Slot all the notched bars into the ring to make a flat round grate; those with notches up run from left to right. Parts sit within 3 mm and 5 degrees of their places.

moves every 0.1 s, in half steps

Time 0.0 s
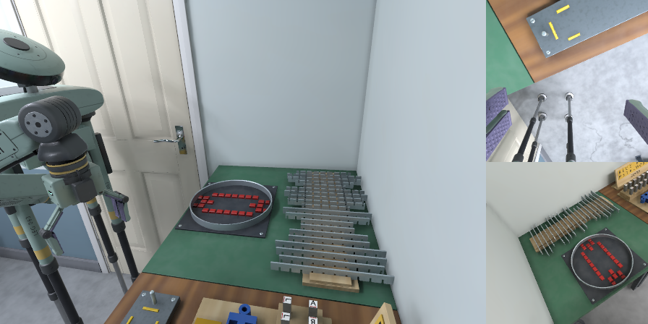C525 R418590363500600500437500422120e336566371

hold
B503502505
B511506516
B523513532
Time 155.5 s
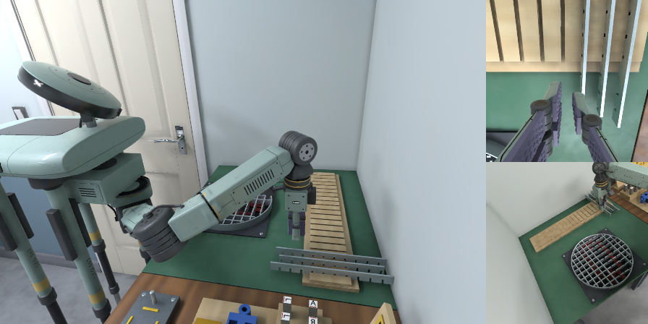C525 R529625396500600500476500403014e451597370

R476506469502500501500
R484506479
R493506489
hold
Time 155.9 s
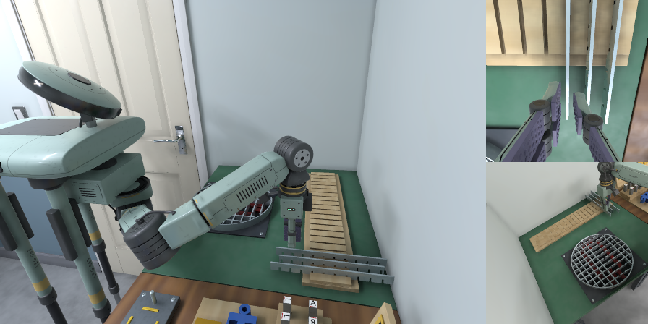C525 R526626393500600500476500403014e447599367

hold
hold
R524500494
R549500489
R573502485499500502500
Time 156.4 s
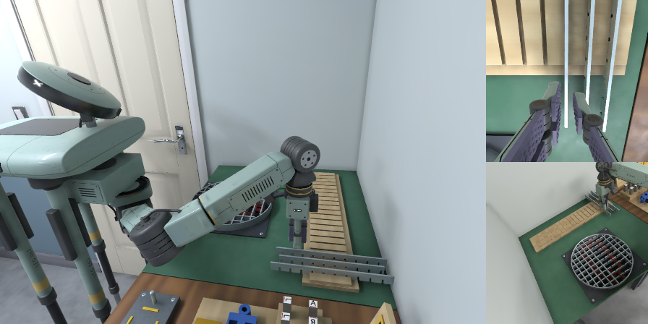C525 R531626391500600501476500403014e451598369

R584504481
R581510482
R568516484
R539524491
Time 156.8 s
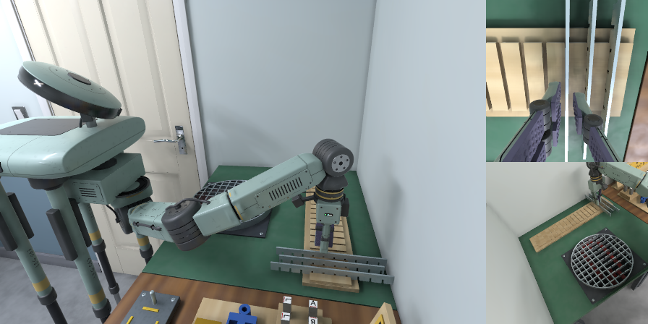C525 R548628387498600500476500403014e464599380

R517528496
R504522498
R500512500
hold
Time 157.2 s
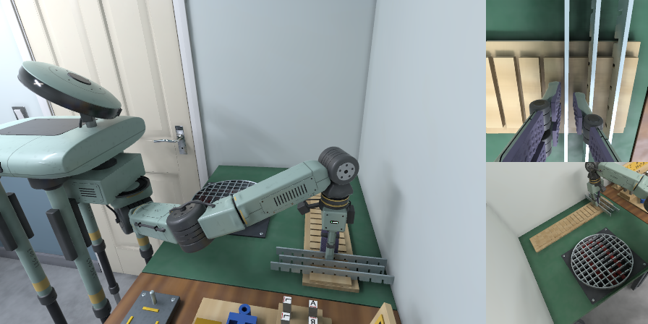C525 R550633387499600500476500403014e465601380

hold
hold
R500500500500500500486
hold
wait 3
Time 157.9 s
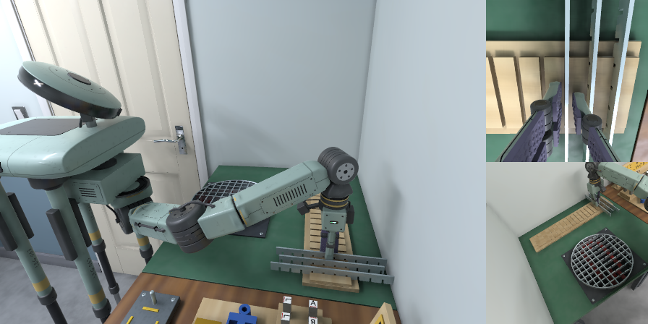C525 R550633387499600500476500403009e465601380

hold
hold
hold
hold
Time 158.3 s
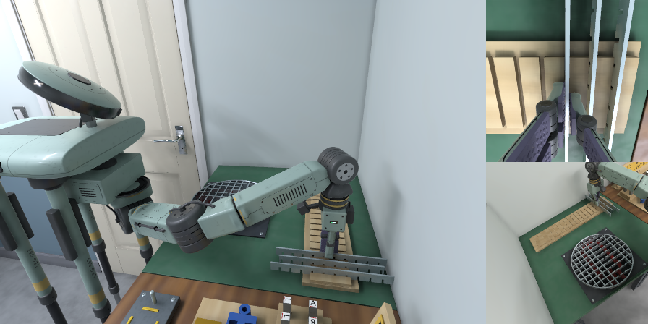C525 R550633387499600500476500403004e465601380

hold
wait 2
R500482500
R500464500
R494454508
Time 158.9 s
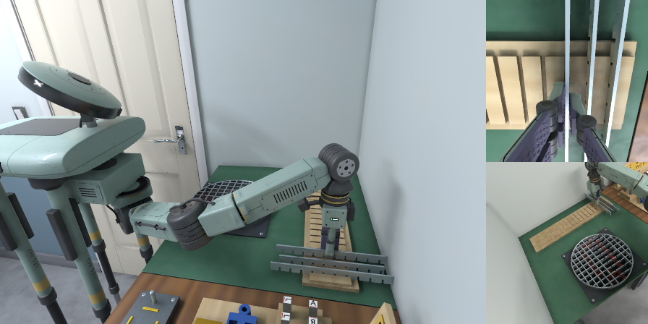C525 R550629387499600500476500403004e466599381

R483454517
R458466538
R434482560
R420494574500500500500
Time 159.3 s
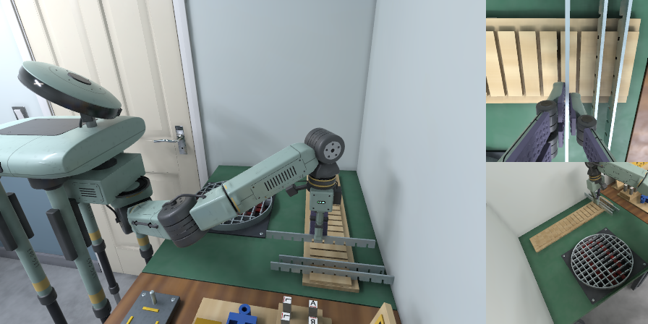C525 R542622395500600499476499403004e460596378

R416498578
R415500580
R413500581
R411500582
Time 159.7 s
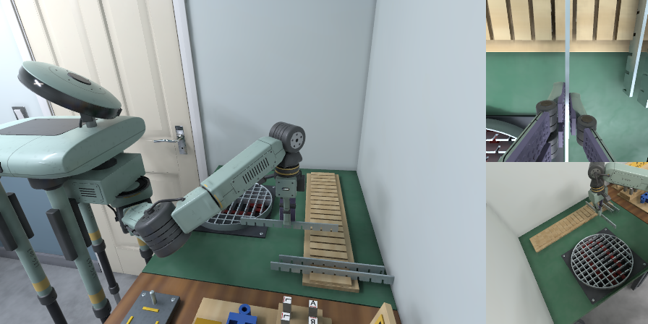C525 R523622412500600499476499403003e451595371

R415500580
R413500581
R412500583e481482497
R415500580e485478503
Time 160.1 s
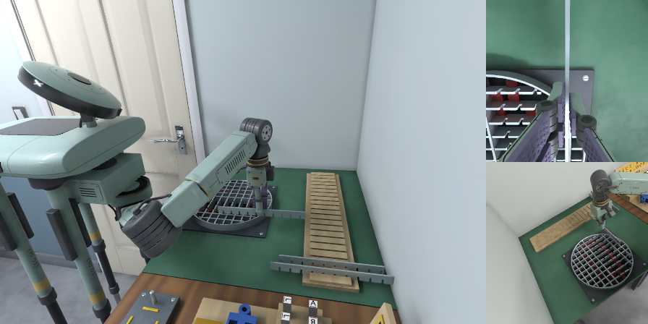C525 R505623429500600499476499403003e446592369

R415500580
R420500576
R426500569
R437502559
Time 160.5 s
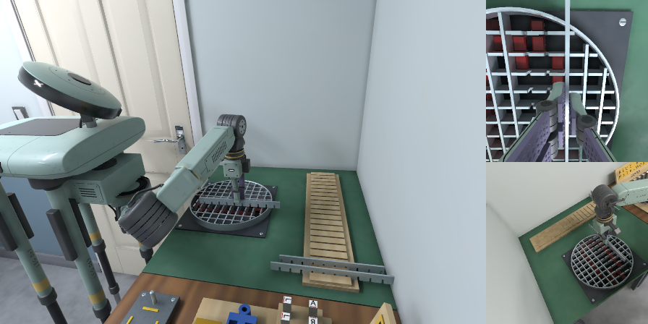C525 R490623444500600499476499403003e445588371

R450504547
R467508533
R482512519e497492503
R492508509e497496500
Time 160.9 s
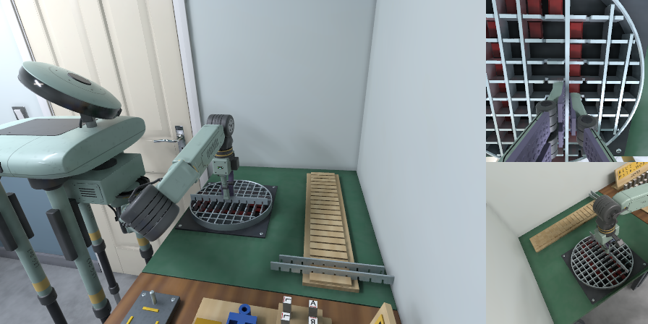C525 R481625453499600499476499403003e446585373

R497502503
hold
hold
R500510500
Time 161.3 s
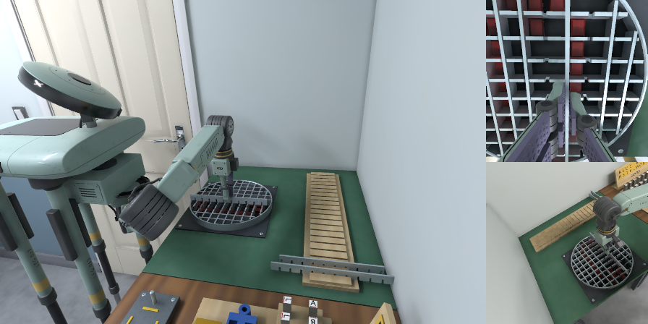C525 R480625453499600500476500403003e446585373

R500518500500502497500
R501522498
R501520498
R500518500
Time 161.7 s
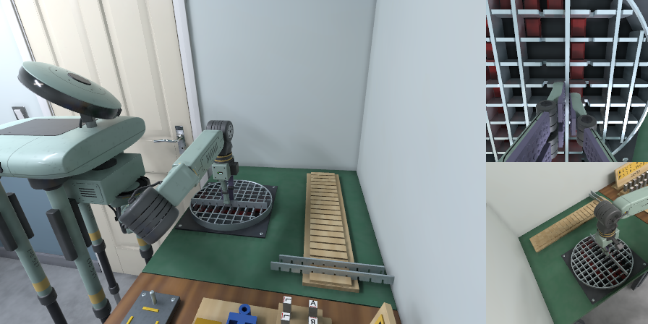C525 R480630453501600500475500403004e446587372

R500512500
R501512498
R503510500500500500510
R500506500500500500506
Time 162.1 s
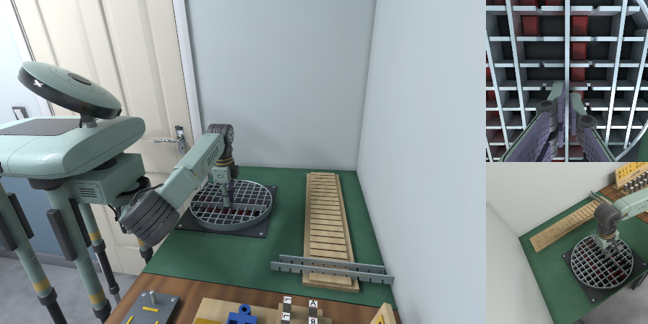C525 R480632453500600500475500403006e446588372

R500502500
hold
hold
hold
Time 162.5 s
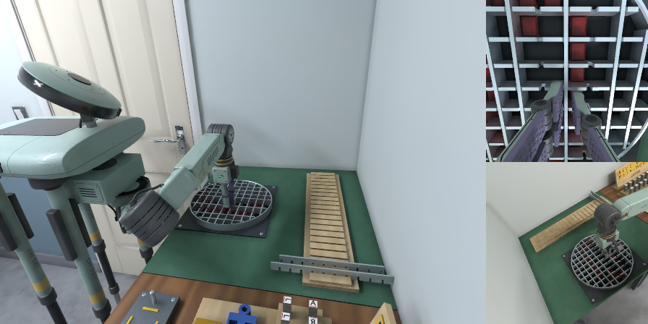C525 R480632453500600500475500403011e446588372

hold
hold
hold
R503482500
R506462492
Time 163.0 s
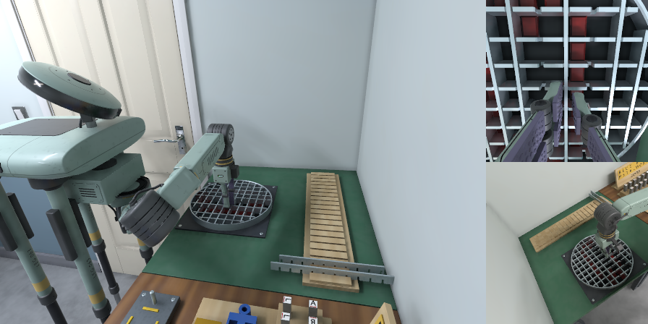C525 R480632453500600500475500403012e446588372

R524458465
R544472438500500500503e480512480
R560486417e478522474
R566496406
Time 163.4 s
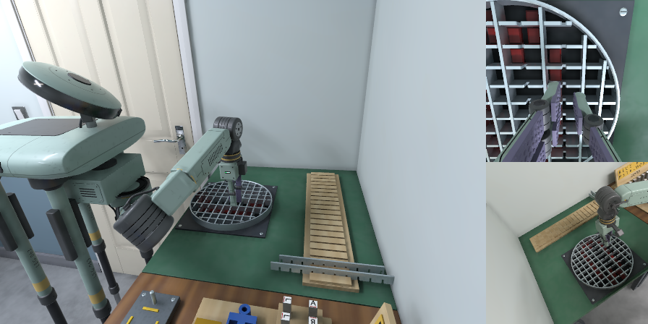C525 R489624441500600500475500403015e442590369

R567502405
R570502402
R567502405e479500490
R568502403e478488495
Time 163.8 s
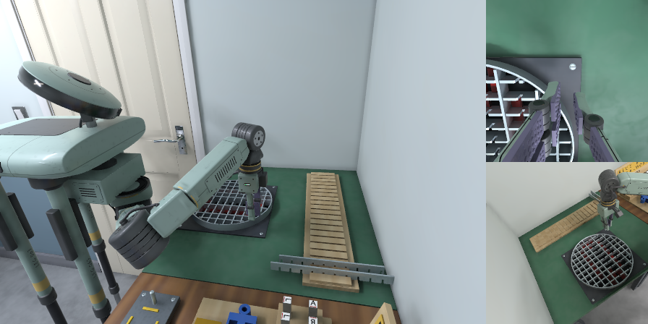C525 R503624420499600501475500403015e440595365

R570502402e494498498
R571502403e508510499
R566502409e516510503
R560502417e519508505
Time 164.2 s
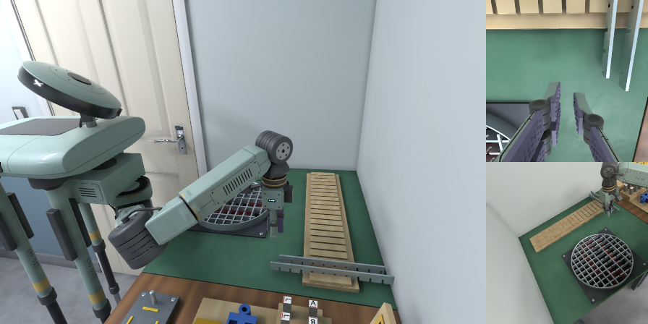C525 R517625399499600501475501403015e441596365

R549502432e518506507
R542504444e516504509
R531506460500498497500
R521506476
